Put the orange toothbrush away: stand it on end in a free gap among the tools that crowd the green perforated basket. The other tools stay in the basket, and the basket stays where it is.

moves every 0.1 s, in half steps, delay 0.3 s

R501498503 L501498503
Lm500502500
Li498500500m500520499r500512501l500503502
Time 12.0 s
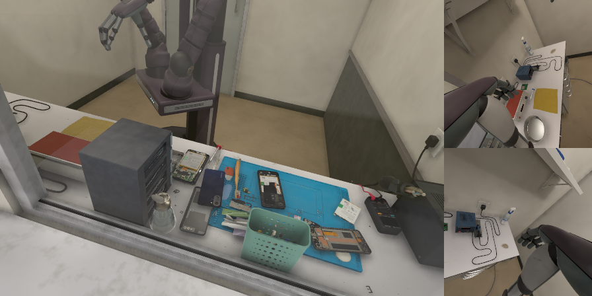C537 R339546511500600500413500450114t515476637i521609641m504609641r487610636l472611618e376530607 L431566465500600500587500550114t515524637i521391641m504391640r487390636l472389618e499524554

Li496500500m500552482r501549491l498528508
Li495500500m502564459r502570464l501567494
Li496500500m503546445r503556438l505574459
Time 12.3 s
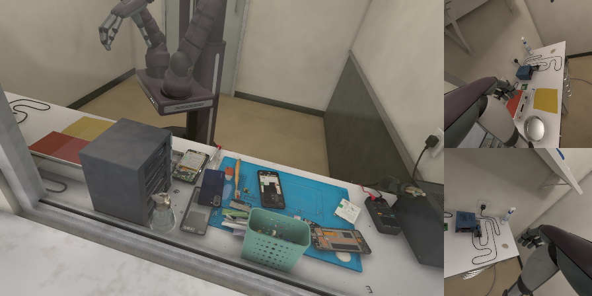C537 R339546511500600500413500450114t515476637i521609641m504609641r487610636l472611618e376530607 L431566465500600500587500550114t515524637i521391641m504393640r487391636l472389618e499524554

Lr502525453l506541441
Lr502504475l504509458
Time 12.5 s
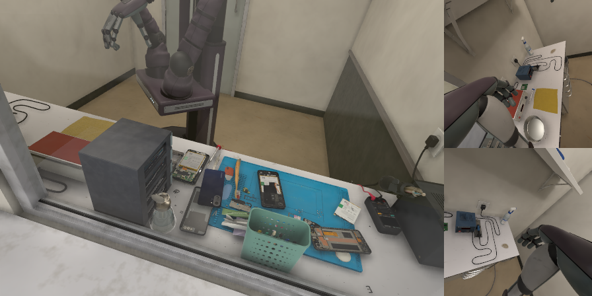C537 R339546511500600500413500450114t515476637i521609641m504609641r487610636l472611618e376530607 L431566465500600500587500550097t515525637i518391641m504433629r488428631l470410625e499524554

Lm500501495r501501492l501497483
Lt500499500i500501500m500500498r500500495l501499494
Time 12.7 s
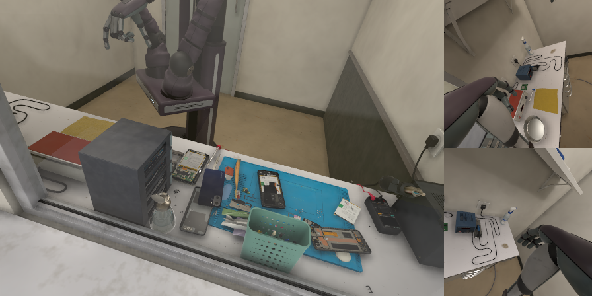C537 R339546511500600500413500450114t515476637i521609641m504609641r487610636l472611618e376530607 L431566465500600500587500550083t515525637i515391641m506463589r490467585l475469594e499524554

L519504489498502504500t500489502i500512500
L545512469495504506500t500486502i500512500
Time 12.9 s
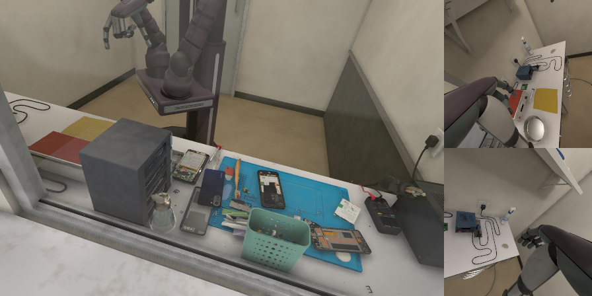C537 R339546511500600500413500450114t515476637i521609641m504609641r487610636l472611618e376530607 L431566465500600500587500550082t515525637i515391641m507465581r491468573l477469567e499524554

L575522446492506512500t500485502i500512500
L595530432487508516500i500512500
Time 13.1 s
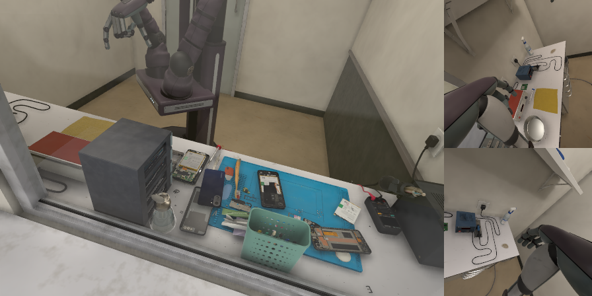C537 R339546511500600500413500450114t515476637i521609641m504609641r487610636l472611618e376530607 L431566465500600500587500550081t515524637i515392641m507465580r491468570l477468564e499524554

L605534425486510518500i500512499
L610538424486512520500i500512492
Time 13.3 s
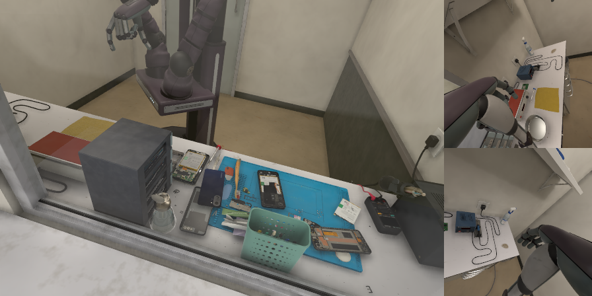C537 R339546511500600500413500450114t515476637i521609641m504609641r487610636l472611618e376530607 L435567462498600499587502549065t515514639i515402641m507465580r491468570l478468563e500524554

L610540421486514520500t500496497i500512485
L610542421486514520500t500492495i500512485
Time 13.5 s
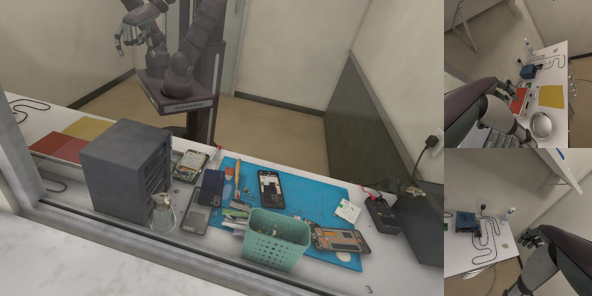C537 R339546511500600500413500450114t515476637i521609641m504609641r487610636l472611618e376530607 L443570456493600496588508546053t515506643i515410641m507465580r491468570l478468563e502525552

L610544421486516520500t500489488i500511491
L610544421485516517500t500489485i501511497
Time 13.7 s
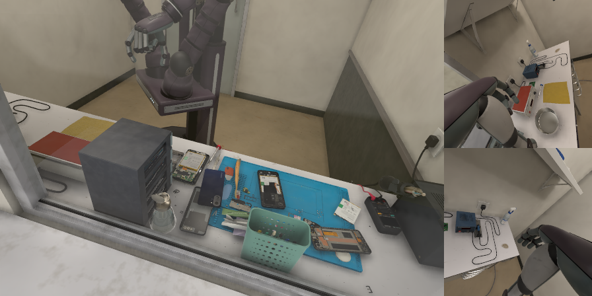C537 R339546511500600500413500450114t515476637i521609641m504609641r487610636l472611618e376530607 L451573449487599492589515543049t515506640i515419635m507465580r491468570l478468563e506527550

L609546423486518515500t499488487i501512499
L607548422487518513500t500489493i501507500
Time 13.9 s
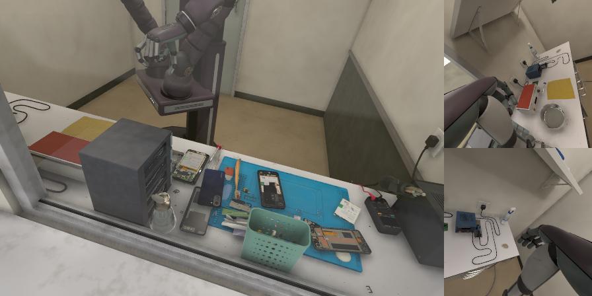C537 R339546511500600500413500450114t515476637i521609641m504609641r487610636l472611618e376530607 L460577442481598489590522538038t516499637i515428624m507465580r491468570l478468563e510529546

L606550424490520511500t500489498i500505500
L604554423490520506500t501489499i500503500
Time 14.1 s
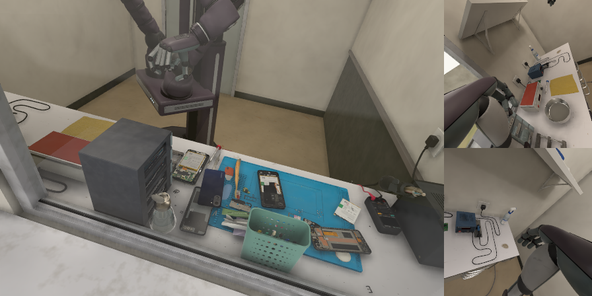C537 R339546511500600500413500450114t515476637i521609641m504609641r487610636l472611618e376530607 L468580435475596486590528532026t516491626i516435623m507465580r491468570l478468563e514532540

L604556423493520501500t501492500
L600560423493520496500t500501500
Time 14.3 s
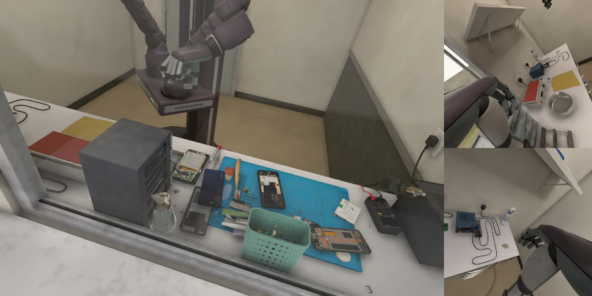C537 R339546511500600500413500450114t515476637i521609641m504609641r487610636l472611618e376530607 L477584428470594484591533526017t515484622i516440623m507465580r491468570l478468563e518535533

L597562424494520490500t500500499i502508497m500500498r500500498l500500498
L593566426495520484500t500498500i500501500m500500501r501500500l500500499
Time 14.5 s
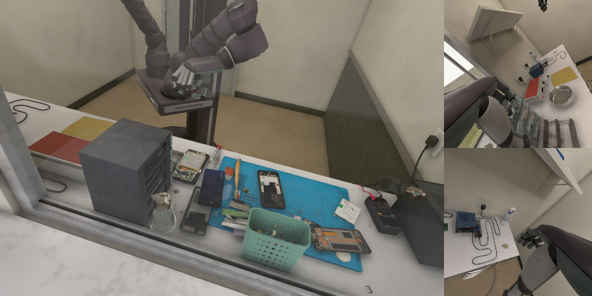C537 R339546511500600500413500450114t515476637i521609641m504609641r487610636l472611618e376530607 L486589422467593483591536520008t516477621i516441623m507465580r491468570l478468563e522540525

L591568427495520479500m500500501r500500501
L587572430494520472500t500497499i500501499m499500500r500500501
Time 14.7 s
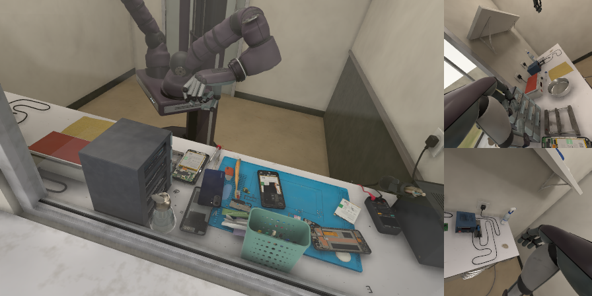C537 R340546511500600500413500450114t515476637i521609641m504609641r487610636l472611618e376530607 L494594415467593484593535514008t516477622i516442623m507465579r491468570l478468563e526547516

L582574432494518468500t501499500i500499500m499500500l500500501
L578578434494516463500
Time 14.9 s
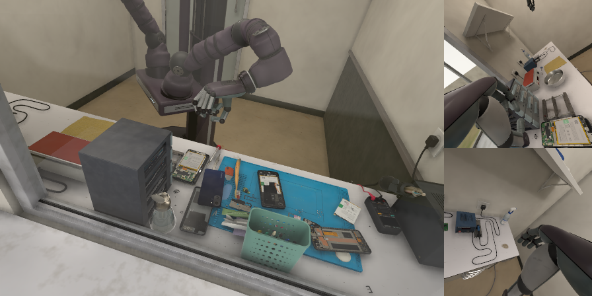C537 R340546511500600500413500450114t515476637i521609641m504609641r487610636l472611618e376530607 L502599409470594484595531507005t516475621i517445622m507465579r492468569l478468562e528555507

L570574441494512463500t500500501m500500501
L561570450493510465500
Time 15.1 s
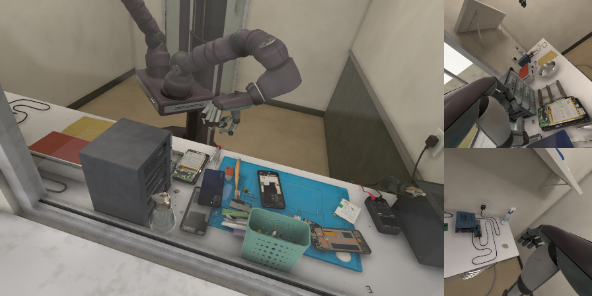C537 R339546511500600500413500450114t515476637i521609641m504609641r487610636l472611618e376530607 L510606403476596484597524501003t516473621i517445622m506465579r491468570l478468562e528562498

L544552466494506472500
L527528482
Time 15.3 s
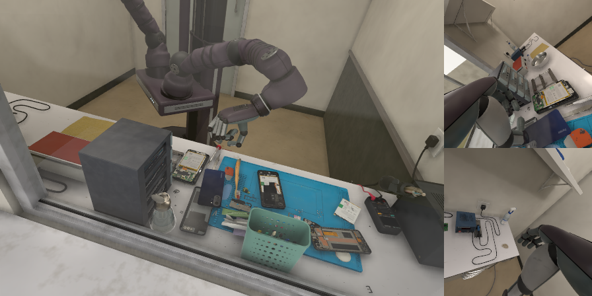C537 R339546511500600500413500450114t515476637i521609641m504609641r487610636l472611618e376530607 L517612397485597484599515496004t517473621i517443622m506465580r491468570l478468563e525568490

hold
hold
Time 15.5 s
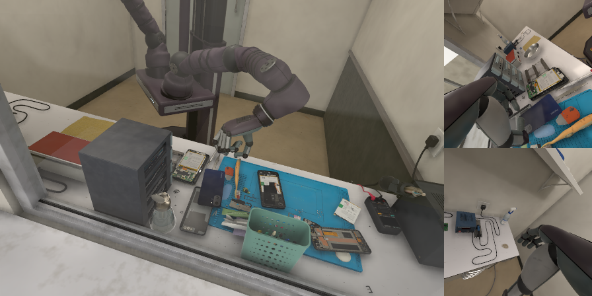C537 R339546511500600500413500450114t515476637i521609641m504609641r487610636l472611618e376530607 L522619393494598482600505493004t516473622i517443622m506465580r491468570l478468563e521572484

hold
hold
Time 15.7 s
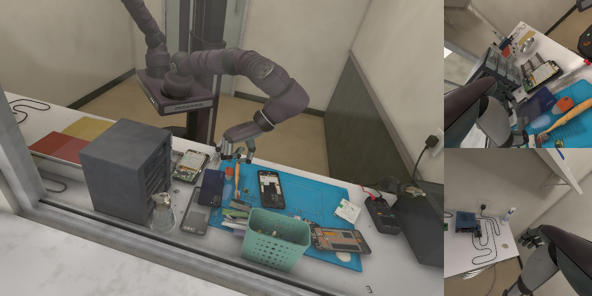C537 R339546511500600500413500450114t515476637i521609641m504609641r487610636l472611618e376530607 L524621391498598482600501493004t516473622i517443622m506465580r491468570l478468563e520574481

L499498502
hold
L498496504
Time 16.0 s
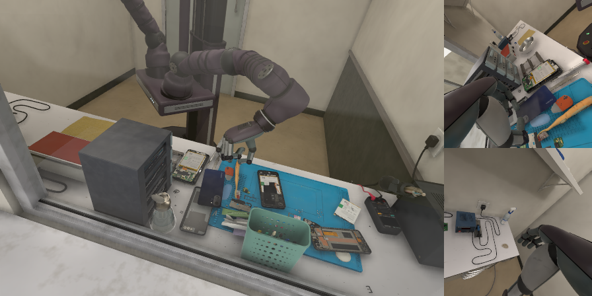C537 R339546511500600500413500450114t515476637i521609641m504609641r487610636l472611618e376530607 L525621391499598481600500493004t516473622i517443622m506465580r491468570l478468563e520574481

hold
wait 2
L501502503
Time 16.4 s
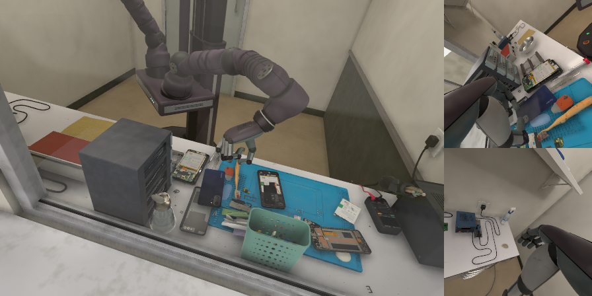C537 R339546511500600500413500450114t515476637i521609641m504609641r487610636l472611618e376530607 L524621391499598481600500493004t516473622i517443622m506465580r491468570l478468563e520574481

L511522501501502503500
L519548498503502504500
L524572497504504506500
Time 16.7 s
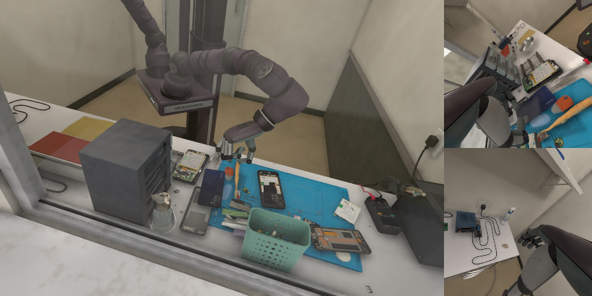C537 R339546511500600500413500450114t515476637i521609641m504609641r487610636l472611618e376530607 L524621391499598481600500493004t516473622i517443622m506465580r491468570l478468563e520574481

L524584497505504507500
L519584498504504506500
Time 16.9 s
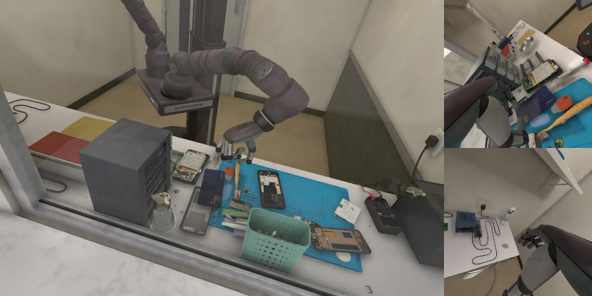C537 R339546511500600500413500450114t515476637i521609641m504609641r487610636l472611618e376530607 L525622391498598481600500492004t516473622i517443622m506465580r491468570l478468563e520575481

L511580501
L507568504
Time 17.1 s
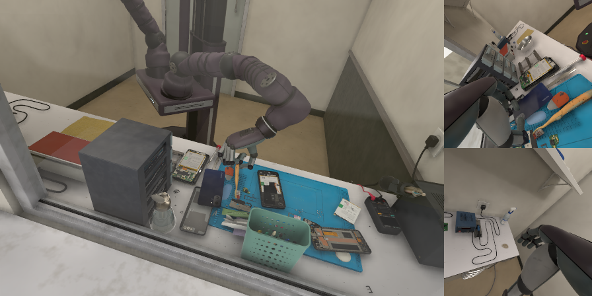C537 R339546511500600500413500450114t515476637i521609641m504609641r487610636l472611618e376530607 L527627390497598482600502492004t516473622i517443622m506465580r491468570l478468563e519579478

L503556504e506524496
L503544504e503516495
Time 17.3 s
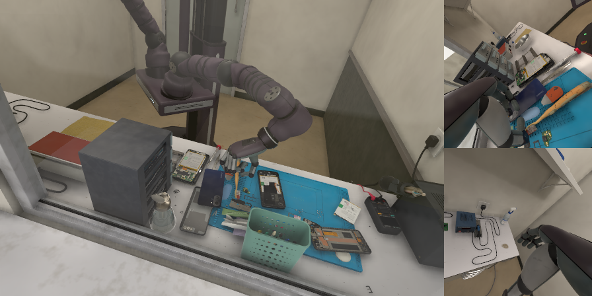C537 R339546511500600500413500450114t515476637i521609641m504609641r487610636l472611618e376530607 L528635390494598484599504490004t516473622i517443622m506465580r491468570l478468563e517585475

L501532503e502512496
L501518503e504508497
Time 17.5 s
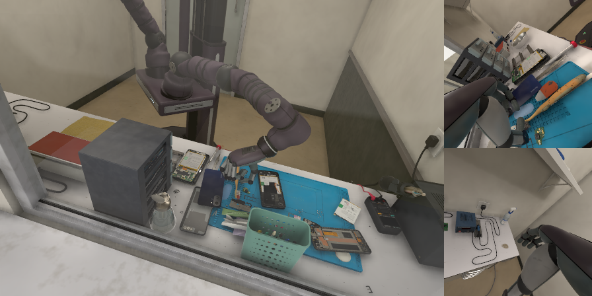C537 R339546511500600500413500450114t515476637i521609641m504609641r487610636l472611618e376530607 L529641390493599484599505490004t516473622i517443622m506465580r491468570l478468563e518588474

Le504506500
hold
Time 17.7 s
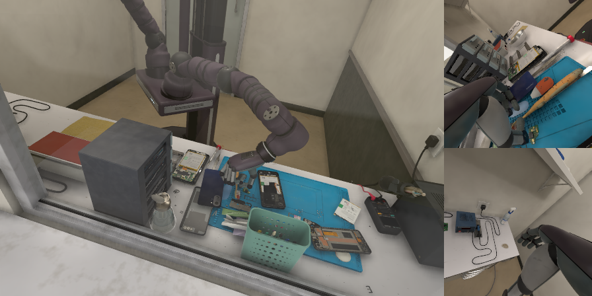C537 R339546511500600500413500450114t515476637i521609641m504609641r487610636l472611618e376530607 L529645390493599484599505490004t516473622i517443622m506465580r491468570l478468563e518590474

hold
hold
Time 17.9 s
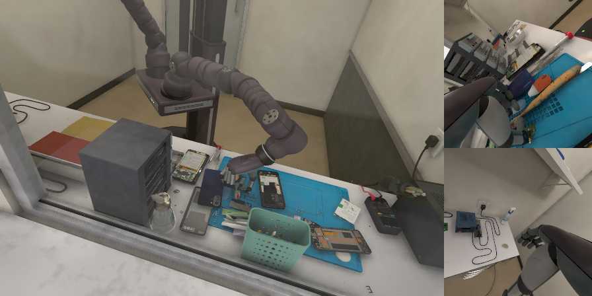C537 R339546511500600500413500450114t515476637i521609641m504609641r487610636l472611618e376530607 L529648390494599484599505490004t516473622i517443622m506465580r491468570l478468563e518590474

hold
hold
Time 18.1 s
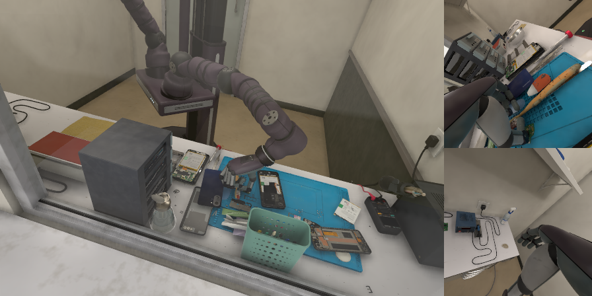C537 R339546511500600500413500450114t515476637i521609641m504609641r487610636l472611618e376530607 L529648390494599484599505490004t516473622i517443622m506465580r491468570l478468563e519590475

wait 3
L499498506t501495500i500505501
hold
L499498506i500505500
Li501506499
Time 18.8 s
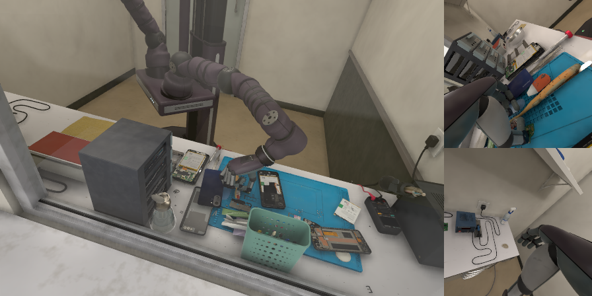C537 R339546511500600500413500450114t515476637i521609641m504609641r487610636l472611618e376530607 L529648390494599484599505490004t516473622i517443622m506465580r491468570l478468563e519590475

Lt500499500i501506499
Lt499504500i500506500
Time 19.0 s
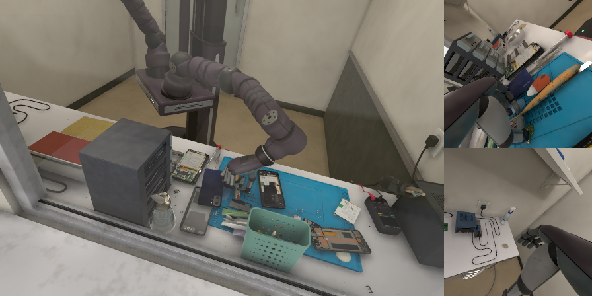C537 R339546511500600500413500450114t515476637i521609641m504609641r487610636l472611618e376530607 L529648390494599484599505490000t517469622i517446624m506465580r491468570l478468563e520590475

Lt500501499i500502499m500499500
Lt500497498i501503497m500499497r500499497l500500498
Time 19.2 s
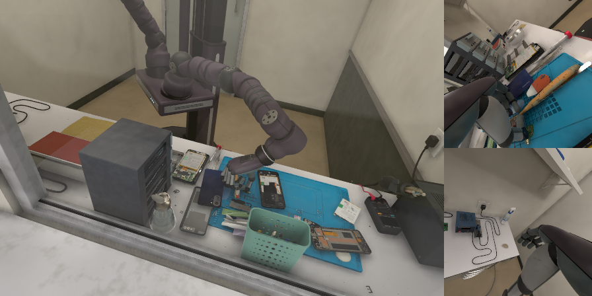C537 R339546511500600500413500450114t515476637i521609641m504609641r487610636l472611618e376530607 L529648390494599484599505490000t517468622i517448624m506466580r491468570l478468563e520590476

Lm500500496r500500496l500500497
Lm500500496r500500496l500500497
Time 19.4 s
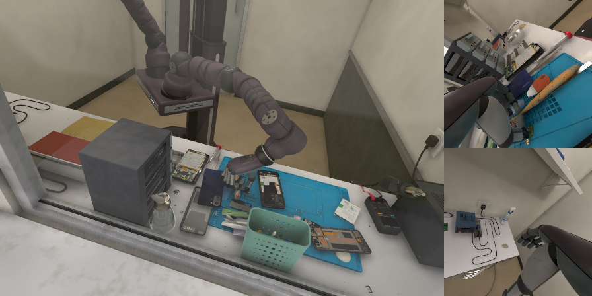C537 R339546511500600500413500450114t515476637i521609641m504609641r487610636l472611618e376530607 L529648390494599484599505490000t517469622i517451624m506465580r491468570l478468563e520590476

Li500503499m500500496r500499496l500499497
Lt500497499m500500496r500499496l500499497
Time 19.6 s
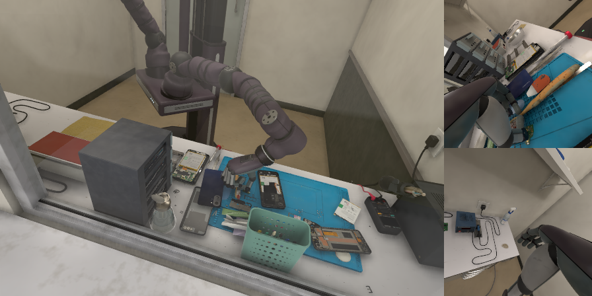C537 R339546511500600500413500450114t515476637i521609641m504609641r487610636l472611618e376530607 L529648390494599484599505490000t517469621i518452622m507465578r491468569l478468562e520590476

Lm500500496r500499497l500499497
Lt501496499i501504498m500500496r500499497l500499497
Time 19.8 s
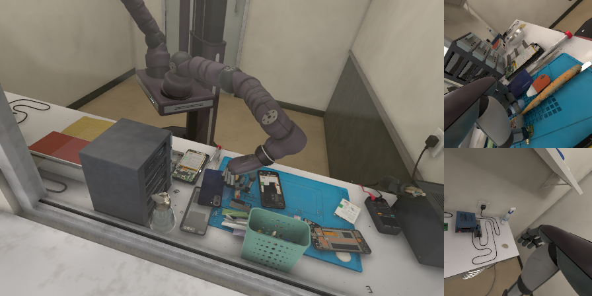C537 R339546511500600500413500450114t515476637i521609641m504609641r487610636l472611618e376530607 L529648390494599484599505490000t517468621i518452622m507465576r491468566l478468560e520590476

L499486502m500499497l500499497
L499468502m500499498r500499498
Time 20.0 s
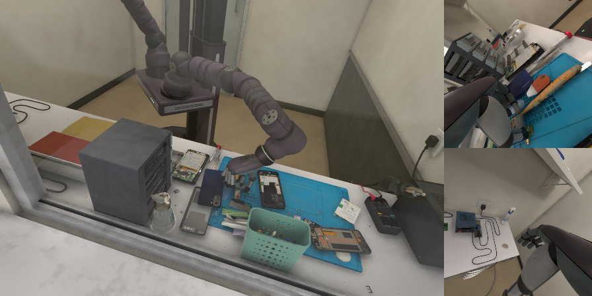C537 R339546511500600500413500450114t515476637i521609641m504609641r487610636l472611618e376530607 L529648390494599484599505490000t517468621i518453622m507465573r491467563l478467558e520590476

L500444500496498500500t500495499m500499498r500499498l500499498
L499422497489496499500m500499498r500499498
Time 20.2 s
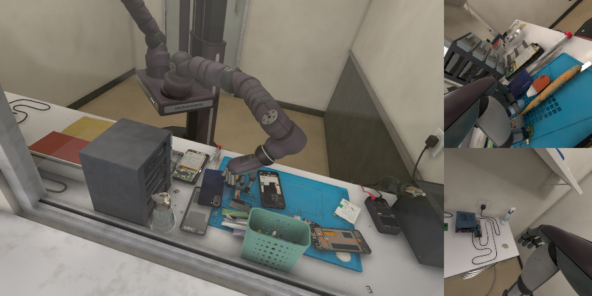C537 R339546511500600500413500450114t515476637i521609641m504609641r487610636l472611618e376530607 L529648390494599484599505490000t517468621i518453622m507465570r491466562l478467556e520590476

L500404491482494495500l499499499
L499390484474492494500i500505498m500499499r500499499
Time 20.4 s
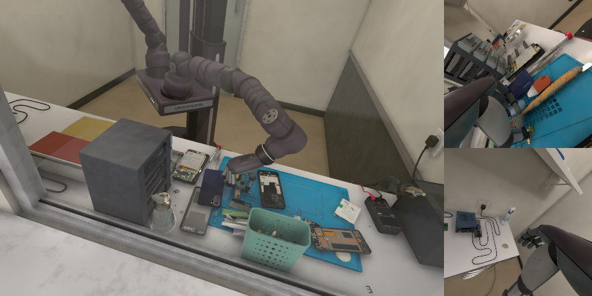C537 R339546511500600500413500450114t515476637i521609641m504609641r487610636l472611618e376530607 L529647390494599484599505490000t517468621i518453622m507464569r491466560l478466554e520589476

L499380475468490493500t501495498l500499499
L500378469463488493500i501505497
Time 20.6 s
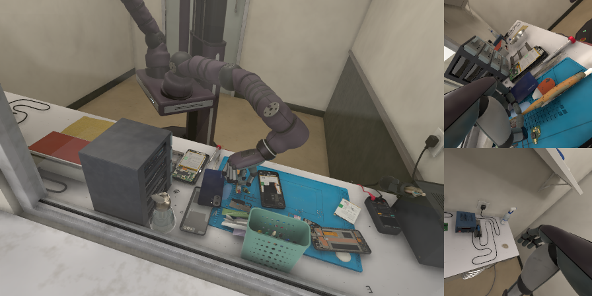C537 R339546511500600500413500450114t515476637i521609641m504609641r487610636l472611618e376530607 L529641390494598482599504491000t517468622i518452623m507463567r491465559l478466553e520586477

L499380462459486493500t500494497i501506496m500500499
L499386457457484492500e503434542
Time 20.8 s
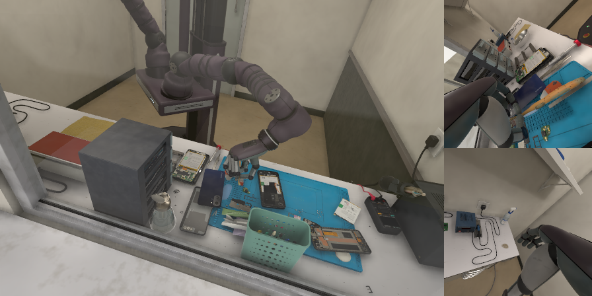C537 R339546511500600500413500450114t515476637i521609641m504609641r487610636l472611618e376530607 L529632388496597476600502493000t517468622i517453623m507463567r491464558l477465553e522581480

L500394451456484489500
L499400448456486489500t500493497
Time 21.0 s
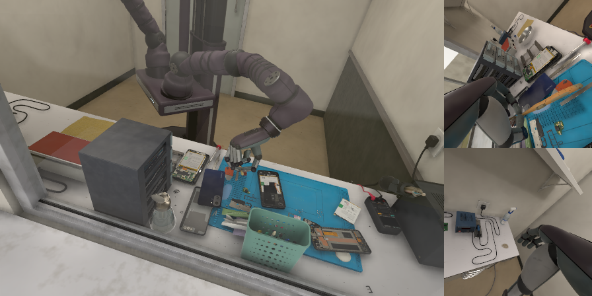C537 R339546511500600500413500450114t515476637i521609641m504609641r487610636l472611618e376530607 L529622385499594466600499496000t517468622i517453623m507462566r491464558l477464552e523575484

L501408445456486489500
L501412445457486492500
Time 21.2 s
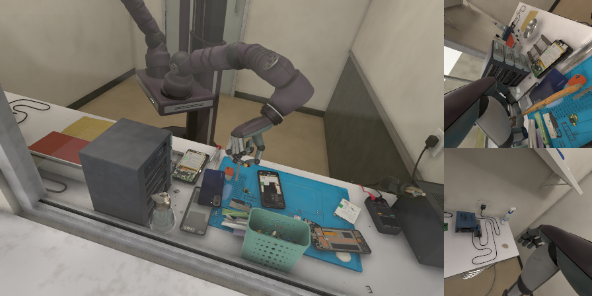C537 R339546511500600500413500450114t515476637i521609641m504609641r487610636l472611618e376530607 L530613381503589455600497500000t517468622i517453623m507463566r491464558l477464552e524569488

L501418440455486491500
L502422438456486489500
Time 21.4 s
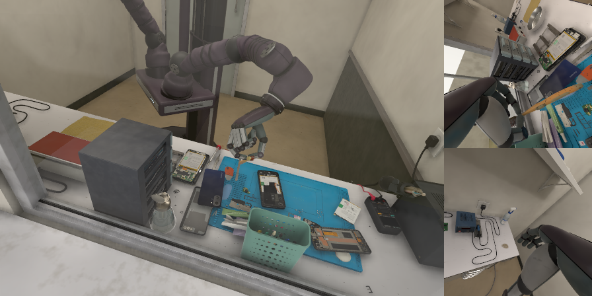C537 R339546511500600500413500450114t515476637i521609641m504609641r487610636l472611618e376530607 L530604376508583445600494505000t517468622i517453623m507463565r491464558l477464552e523565491

L499428435456484489500
L500432433456484489500
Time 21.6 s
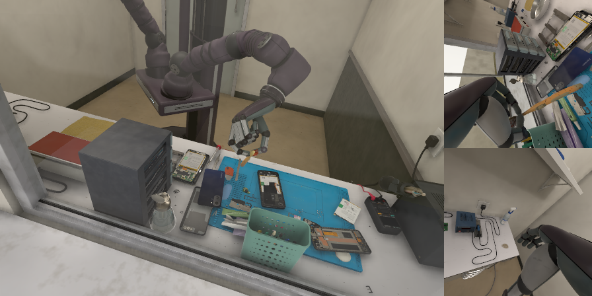C537 R339546511500600500413500450114t515476637i521609641m504609641r487610636l472611618e376530607 L530596370513576436599492510000t517468622i517453623m507463565r491464558l477464552e523562493

L500438428455486491500
L500444424455486491500
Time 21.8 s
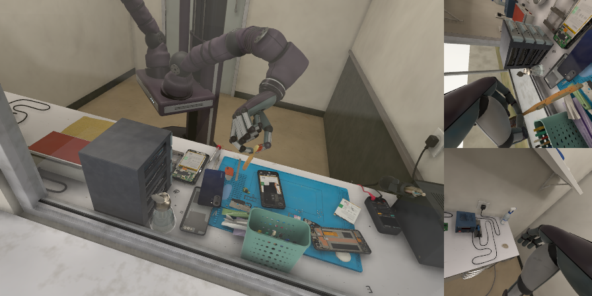C537 R339546511500600500413500450114t515476637i521609641m504609641r487610636l472611618e376530607 L531589365517567428598491515000t517468622i517453623m507463565r491464558l477464552e523560494

L502452420456486489500
L501458418458486490500
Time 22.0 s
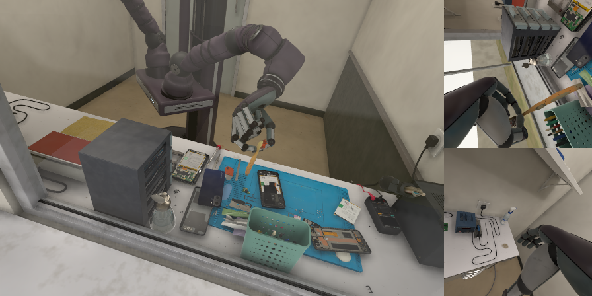C537 R339546511500600500413500450114t515476637i521609641m504609641r487610636l472611618e376530607 L531583359523557421597490521000t517468622i517453623m507463565r491464558l477464552e522559494

L501468418460486491500
L500480420464488491500
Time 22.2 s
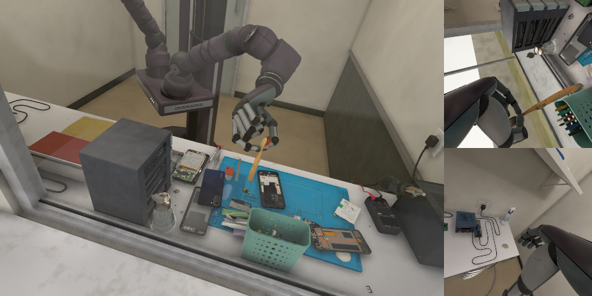C537 R339546511500600500413500450114t515476637i521609641m504609641r487610636l472611618e376530607 L531578352527546416596491526000t517468622i517453623m507463565r491464558l477464552e521560492

L501492436472490493500
L499496462482494495500
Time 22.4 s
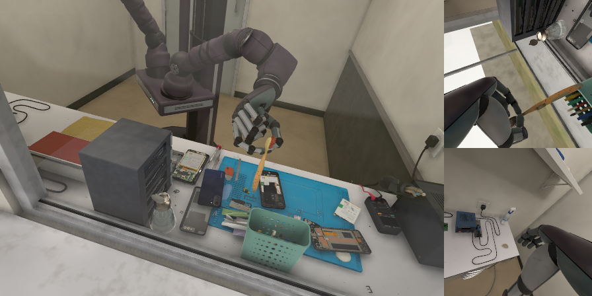C537 R339546511500600500413500450114t515476637i521609641m504609641r487610636l472611618e376530607 L531574345532535412595491531000t517468622i517453623m507463565r491464558l477464552e520562489

hold
hold
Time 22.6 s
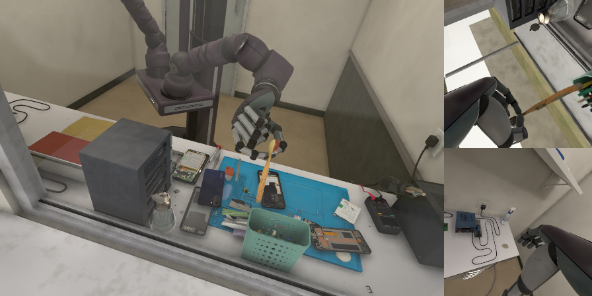C537 R339546511500600500413500450114t515476637i521609641m504609641r487610636l472611618e376530607 L532571338536525410593493535000t517468622i517453623m507463565r491464558l477464552e518565485

hold
L501498503
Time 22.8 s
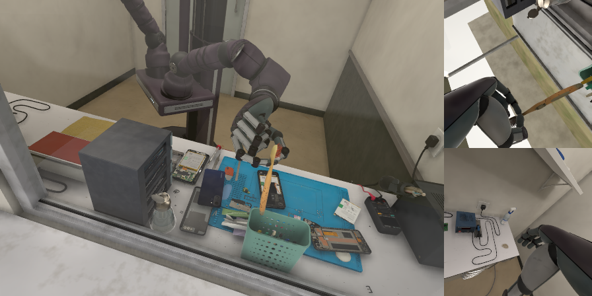C537 R339546511500600500413500450114t515476637i521609641m504609641r487610636l472611618e376530607 L532571333538519410592493538000t517468622i517453623m507463565r491464558l477464552e516568481

hold
hold
